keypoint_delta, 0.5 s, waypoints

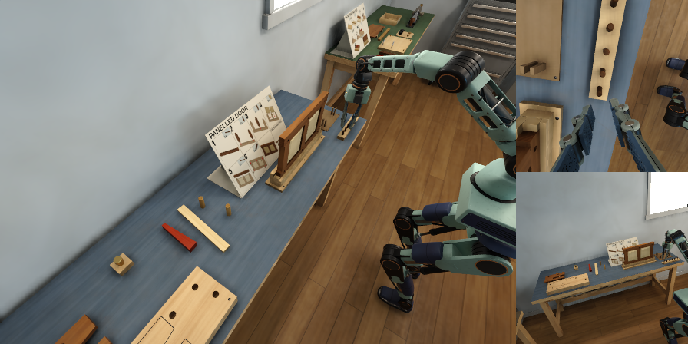R 442 741 985, -6 99 -13, 98 3 -18, 27. Base. Camera 835, 1 74 67, 100 -1 0

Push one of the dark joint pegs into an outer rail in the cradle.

R503511514506499487506496488 B500500500
